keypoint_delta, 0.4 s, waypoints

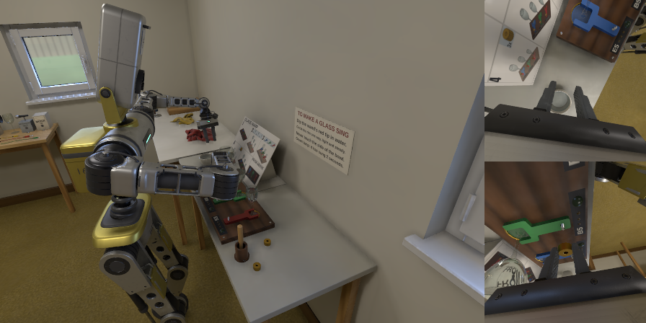R -145 633 990, -18 88 45, -93 0 -38, 26. L -205 563 1374, 13 97 -21, -85 0 -53, 35. Base. Camera 746, -2 46 89, 100 5 0

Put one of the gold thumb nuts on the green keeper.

R500506499491500497509500504 L500500500 B500500500
